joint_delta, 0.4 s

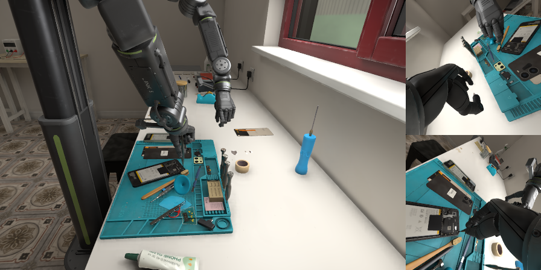R joints 49 55 -119 95 129 1 -96, 301 -216 822, 11 -4 -99, 20 98 -1, 1, tips 13 30 105, 19 40 105, 6 47 106, -8 35 52, -18 33 47. L joints 66 0 -135 58 156 -13 -76, 434 -70 846, -6 0 -100, -13 99 1, 14, tips 14 -21 91, 14 -59 92, 5 -37 63, -8 -33 55, -18 -33 50. Torso joints 928. Base. Camera 324 -808 1180, 6 89 -45, 100 -6 2

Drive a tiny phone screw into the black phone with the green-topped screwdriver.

R464499498553650719533499t501504499i500500500m500497499r500500500l500500500 L500500500500500500500499t500500500i499501500m500500500r500500500l500501500 B500500500
